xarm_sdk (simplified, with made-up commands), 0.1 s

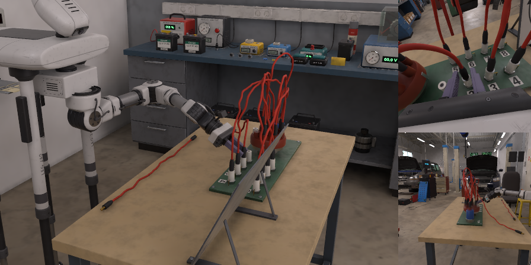R 839 119 902, 85 -11 -51, -14 -99 -1, 27. Base. Camera 1331 -1377 1566, -38 86 -35, 91 41 0
arm.set_servo_cartesian([838.6, 118.5, 901.6, -179.2, -59.5, -8.6])
arm.set_gripper_position(209)
base.move(0.0, 0.0, 0.0)

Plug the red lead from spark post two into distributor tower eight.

arm.set_servo_cartesian([825.4, 121.1, 907.1, -179.3, -56.6, -8.8])
base.move(-0.1, 0.0, 0.0)
